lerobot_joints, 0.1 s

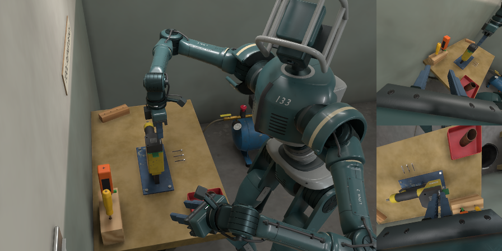R joints 101 54 -96 114 -81 90 -105, 411 -215 266, -2 2 -100, 26 97 1, 7. L joints 50 57 -36 102 108 -61 -38, 517 188 333, 34 -80 -49, -92 -40 1, 44. Torso joints 416. Base. Camera 808 826 1147, -35 -71 -61, -89 45 -1
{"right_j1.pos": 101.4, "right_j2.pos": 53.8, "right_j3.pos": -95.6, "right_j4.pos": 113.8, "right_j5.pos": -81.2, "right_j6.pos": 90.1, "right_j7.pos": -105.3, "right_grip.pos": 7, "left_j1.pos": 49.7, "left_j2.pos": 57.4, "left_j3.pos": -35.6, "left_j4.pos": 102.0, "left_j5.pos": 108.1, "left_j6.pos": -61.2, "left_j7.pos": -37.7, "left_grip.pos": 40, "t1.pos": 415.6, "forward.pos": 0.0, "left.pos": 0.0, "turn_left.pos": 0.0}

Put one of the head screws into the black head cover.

{"right_j1.pos": 100.1, "right_j2.pos": 53.7, "right_j3.pos": -96.2, "right_j4.pos": 114.0, "right_j5.pos": -82.5, "right_j6.pos": 89.0, "right_j7.pos": -105.1, "right_grip.pos": 0, "left_j1.pos": 49.7, "left_j2.pos": 57.4, "left_j3.pos": -35.6, "left_j4.pos": 102.0, "left_j5.pos": 108.1, "left_j6.pos": -61.2, "left_j7.pos": -37.7, "left_grip.pos": 40, "t1.pos": 415.6, "forward.pos": -0.1, "left.pos": 0.0, "turn_left.pos": 0.0}
